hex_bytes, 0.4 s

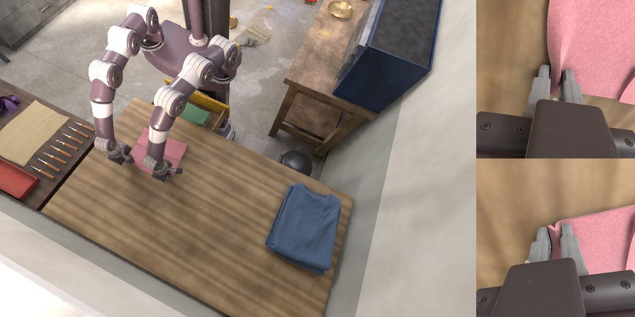R -489 1069 396, 2 100 5, 38 -6 92, 17. L -284 1069 315, 1 100 4, 32 -4 95, 18. Base. Camera 1884, 6 93 36, 100 -7 0

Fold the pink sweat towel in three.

80281680A7F9803800E127F98167FF800800800DF6800800800
